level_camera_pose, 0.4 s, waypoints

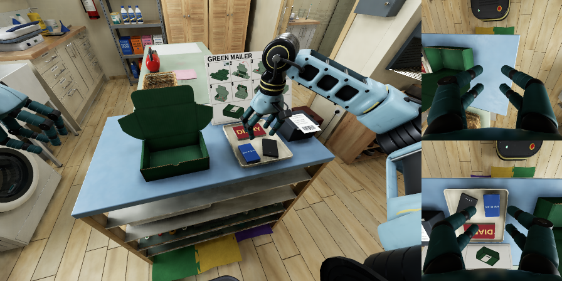R 153 324 381, 0 100 0, -97 0 -25, 50, tips 19 -33 131, 19 33 131, -19 33 131, -19 -33 131. L -376 251 265, 26 96 6, -93 26 -24, 29, tips 19 23 131, 19 -22 131, -19 -23 131, -19 22 131. Base. Camera 1352, 0 70 72, 100 0 0
R538581345500600500403500475050t500500500i500500500m500500500r500500500 L406563316526596506407526476029t500500500i500500500m500500500r500500500 B500500500

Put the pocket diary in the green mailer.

R538581345501600501403501475050m500499499 L405563316526596506407527476029t500499500 B496470492
